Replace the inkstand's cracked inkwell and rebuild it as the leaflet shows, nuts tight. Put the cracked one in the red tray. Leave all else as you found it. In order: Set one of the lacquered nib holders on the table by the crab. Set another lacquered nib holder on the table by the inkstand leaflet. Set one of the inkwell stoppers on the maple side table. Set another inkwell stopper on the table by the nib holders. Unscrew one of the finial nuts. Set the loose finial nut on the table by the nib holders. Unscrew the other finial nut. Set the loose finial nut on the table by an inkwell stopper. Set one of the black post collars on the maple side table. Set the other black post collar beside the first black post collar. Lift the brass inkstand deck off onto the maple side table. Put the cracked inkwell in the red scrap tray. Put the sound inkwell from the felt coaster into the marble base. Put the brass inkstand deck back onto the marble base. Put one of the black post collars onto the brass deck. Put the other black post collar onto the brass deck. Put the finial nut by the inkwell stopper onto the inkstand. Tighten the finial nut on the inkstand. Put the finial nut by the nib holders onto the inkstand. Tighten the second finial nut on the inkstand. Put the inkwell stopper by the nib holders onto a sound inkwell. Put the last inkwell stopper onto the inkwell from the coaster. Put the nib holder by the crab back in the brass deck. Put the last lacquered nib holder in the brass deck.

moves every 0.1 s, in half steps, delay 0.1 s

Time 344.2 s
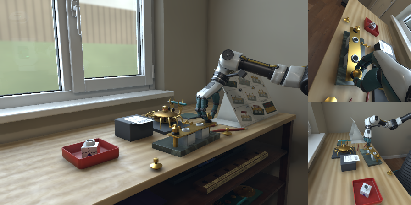C509 R553555485501600500406501465018t514531623i524565625m506564625r490540563l479539557e635516448

R499494496501598502500t502511497m499492497r500500497l500500498
R499494496501598502500r500500497l500500498
R499494496502604501500
R499494496502608501500r499501497l500501498
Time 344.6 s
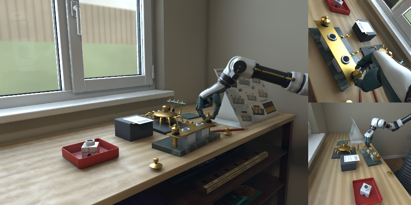C509 R553555485500600499405500531018t514531624i524564625m506563625r491540559l479539554e646522444

R499494496502614499500
R499494498500618500500
R498494499502622499500t503512497r500501499l500501499
R498494499502622499500
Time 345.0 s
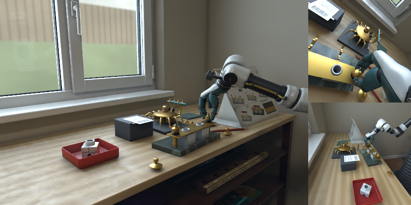C509 R553555485500600499454501589018t514530624i524564625m506562625r490540557l478540552e634533429

R499494498502622499500
R499494498502620499500t502509498i499496499m500497499
R498494499501622498500t500502500i500499500m500499500
R498494499501596498500t500499500i500502500m500502500
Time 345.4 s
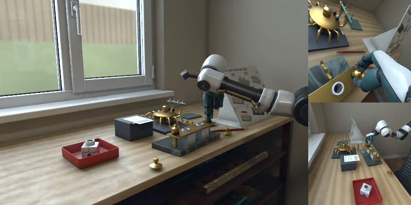C509 R553555485499600499533501594018t514529624i524563625m505562625r490541557l478541551e612532419

R499494498502512499500t501497500i500504500m500504500
R501496498502432499500t501496500i500505500m500504500
R505494497502390499500m500502500
R503492497502380499500i500502500m500502500r500499502l500499502
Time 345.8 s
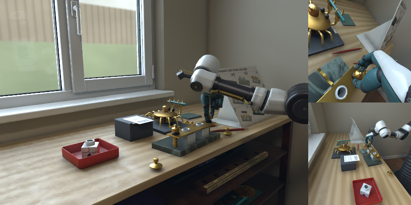C509 R553555485500600500531500595027t515525624i524568625m505567625r490541557l478541551e607530418

R501494498500380500500i500501500m500502500r500499506l500499503
R499496498500380500500m501502500
R500496500501380502500l501499505
R499496498501380502500r500500502
